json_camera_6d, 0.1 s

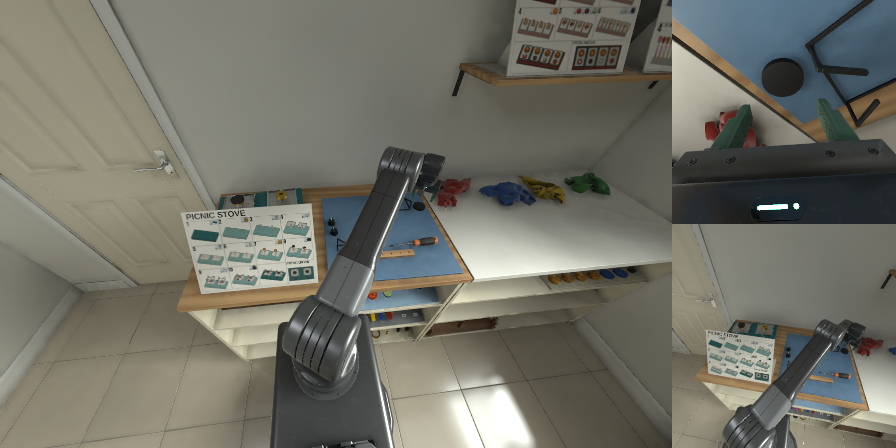R 415 -132 1071, 16 44 88, -88 -35 33, 76. Base. Head -6 46. Camera 758, 0 -69 -72
{"arm": {"position": [0.415, -0.132, 1.071], "rotation": [-0.452, 0.828, -0.332, -0.879, -0.348, 0.327], "gripper": 0.076}, "base": [0.000, 0.000, 0.000], "head": [-0.108, 0.802]}

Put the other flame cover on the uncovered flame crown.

{"arm": {"position": [0.422, -0.118, 1.088], "rotation": [-0.451, 0.832, -0.324, -0.878, -0.348, 0.329], "gripper": 0.076}, "base": [0.000, 0.000, 0.000], "head": [-0.108, 0.802]}
